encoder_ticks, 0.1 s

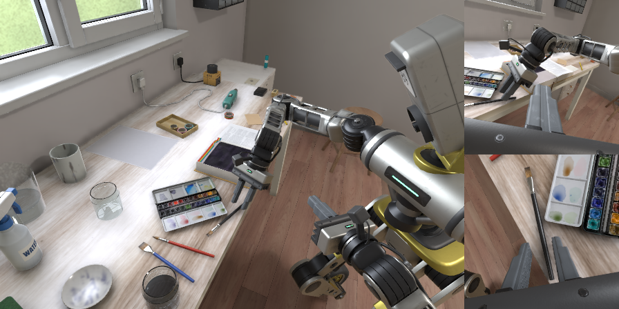R joints 62 73 -60 129 -109 70 29, 425 -237 783, 45 22 -86, 44 -90 -1, 29. L joints 57 41 -52 126 -71 38 -29, 337 -44 947, -4 -99 -13, -100 4 -2, 0. Torso joints 217. Camera 695 277 1398, -33 -73 -60, -92 38 5
2748,2881,1365,3517,813,2846,2380,29,2696,2520,1462,3485,1236,2476,1720,0,217

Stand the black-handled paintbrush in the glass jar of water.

2744,2883,1364,3516,812,2840,2374,29,2696,2520,1462,3485,1236,2476,1721,0,217
